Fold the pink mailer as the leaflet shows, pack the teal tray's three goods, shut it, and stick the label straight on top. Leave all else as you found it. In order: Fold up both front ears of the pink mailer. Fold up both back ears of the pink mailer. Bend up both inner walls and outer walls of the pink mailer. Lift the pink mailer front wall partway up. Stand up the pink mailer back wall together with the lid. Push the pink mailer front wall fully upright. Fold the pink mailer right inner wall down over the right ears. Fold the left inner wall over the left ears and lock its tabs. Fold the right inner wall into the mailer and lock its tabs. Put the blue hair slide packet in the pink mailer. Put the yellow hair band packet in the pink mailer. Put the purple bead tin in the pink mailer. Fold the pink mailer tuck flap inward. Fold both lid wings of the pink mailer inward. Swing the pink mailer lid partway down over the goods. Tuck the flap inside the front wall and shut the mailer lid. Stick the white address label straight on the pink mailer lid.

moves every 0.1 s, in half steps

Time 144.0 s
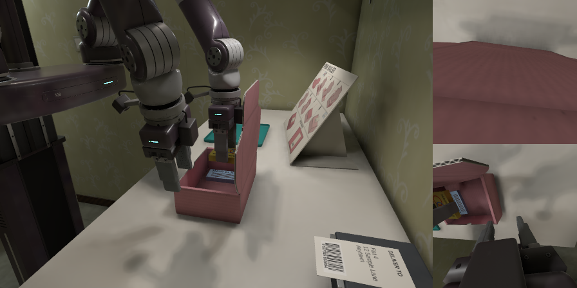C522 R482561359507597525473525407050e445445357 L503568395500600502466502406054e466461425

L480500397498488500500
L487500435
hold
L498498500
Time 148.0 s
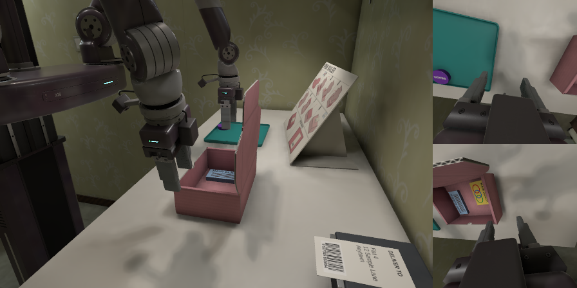C522 R482561360507597525473526407050e445445357 L509571468500600500470500404074e474452469

L490508612
L490510612502500500503
L490510612
L488510612
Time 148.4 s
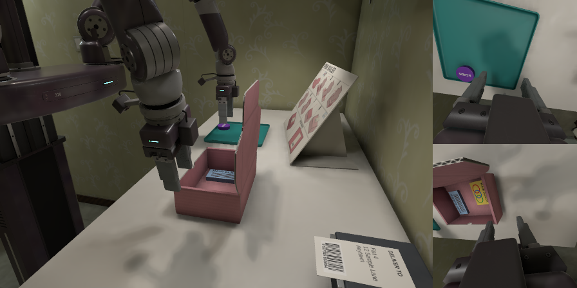C522 R482561360507597525473526407050e445445357 L508572489500600500470500405077e474455484

L488510612502500500500
L490510612502500500503
L490508610
L491510586
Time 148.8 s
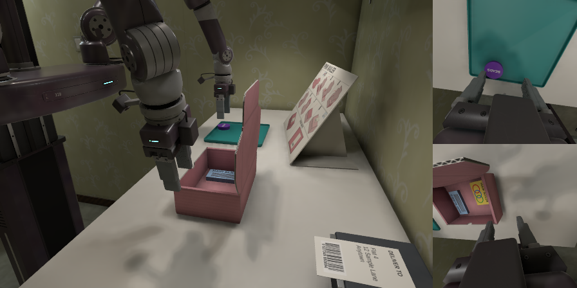C522 R482561360507597525473525407050e445446357 L506575515500600500470500405080e472459499

L494514544
L498514512
hold
hold
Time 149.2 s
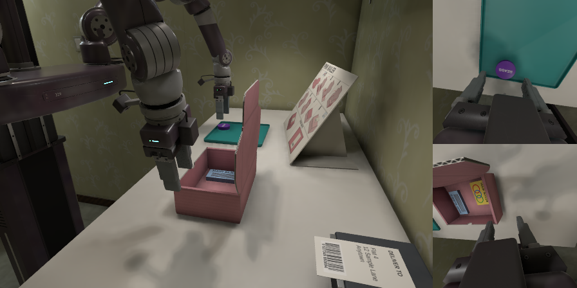C522 R482561360507597525473525407050e445446357 L506578520500600500470500405080e472462502

hold
hold
L502534498500500500497
L504568496
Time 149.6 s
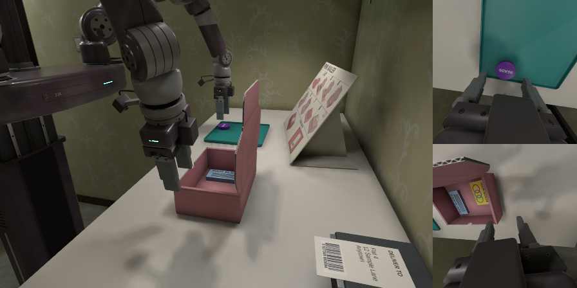C522 R482561360507597525473525407050e445445357 L506580520500600500470500405077e472464503

L504562496
L500534498
L498512498
hold
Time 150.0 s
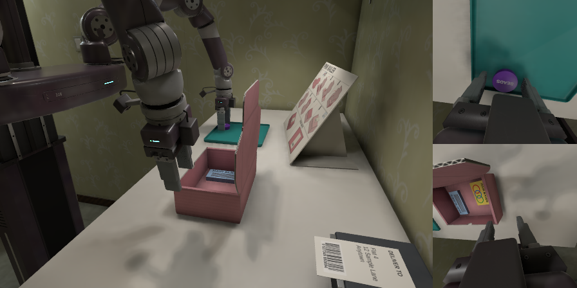C522 R483561360507597525473525407050e445445357 L507590520500600500470500405077e475472503

hold
L498498498500500500497
hold
L498498500500502500497
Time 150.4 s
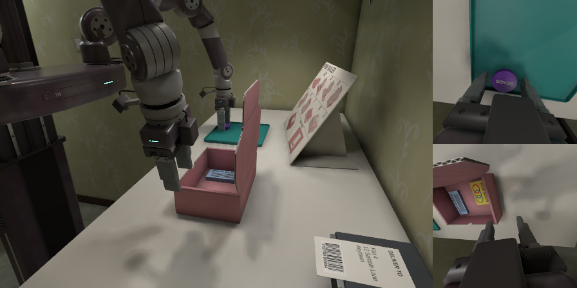C522 R482561360507597525473525407050e445446357 L507590520500600500470500405074e475472503

hold
L496496500500500500497
hold
L498498498500500500497
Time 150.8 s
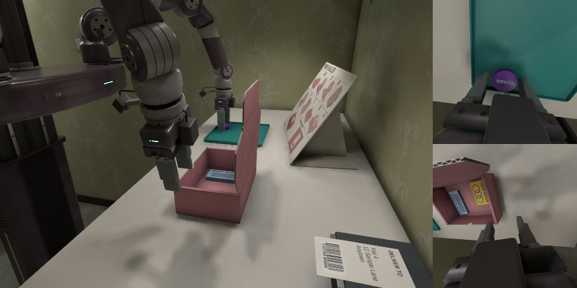C522 R482561360507597525473525407050e445446357 L506589520500600500470500405068e475472504

hold
L498498498500500500497
hold
L498498500502500498497
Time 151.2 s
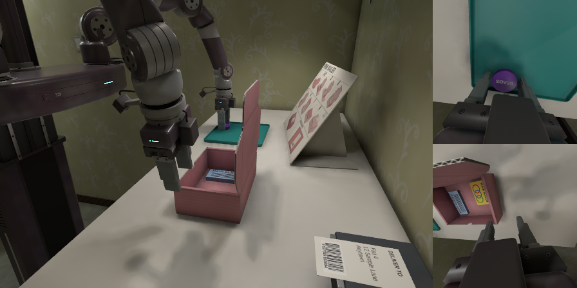C522 R482561360507597525473525407050e445446357 L507590520500600500470500405062e475472503

hold
L498496498500500500497
L498496498
L498498500500500500497
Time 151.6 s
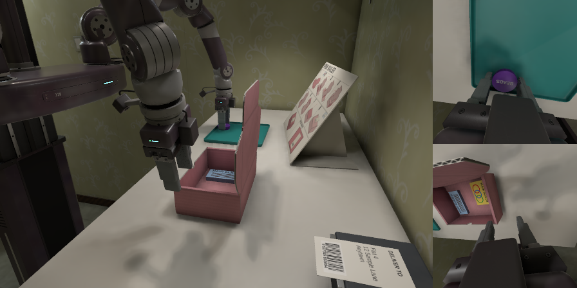C522 R482561360507597525473525407050e445446357 L507589520500600501470501405056e475472503

hold
L498498500500500500497
L498498498
L498496498500500500497
L498484498
